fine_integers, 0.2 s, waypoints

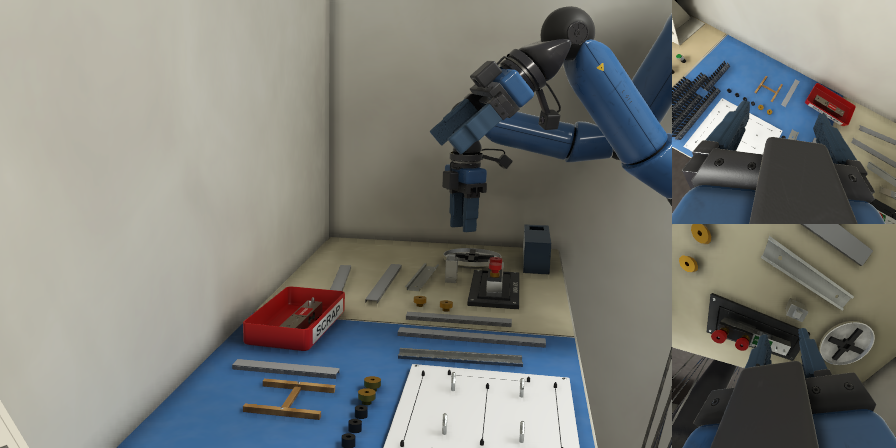R 542 -111 133, 0 0 -100, 65 -76 0, 42. L 480 409 371, 68 33 -66, 44 -90 0, 94. Base. Camera 266 1574 497, 31 -93 -21, -95 -32 0
54187,-11052,13252,-29453,-10917,-23,4163,47997,40866,37131,-26360,-6059,-11923,9360,0,0,0

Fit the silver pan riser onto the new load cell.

55180,-11619,13218,-26714,-16517,-18,4163,48006,40878,37147,-26360,-6060,-11924,9360,4,11,2
